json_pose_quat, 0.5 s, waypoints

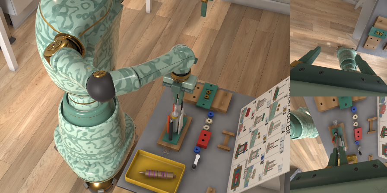R 521 -177 186, 0 -2 -100, 100 -2 0, 7. L 490 296 270, 0 0 -100, 0 -100 0, 110. Base. Camera 769 -1088 1280, -25 61 -75, 93 37 -2
{"right": {"position": [0.521, -0.177, 0.186], "rotation": [0.006, 0.714, 0.700, -0.006], "gripper": 0.007}, "left": {"position": [0.490, 0.296, 0.270], "rotation": [0.002, 1.000, 0.000, 0.001], "gripper": 0.110}, "base": [0.000, 0.000, 0.000]}

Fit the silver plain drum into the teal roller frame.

{"right": {"position": [0.520, -0.178, 0.158], "gripper": 0.000}, "left": {"position": [0.489, 0.296, 0.270]}}
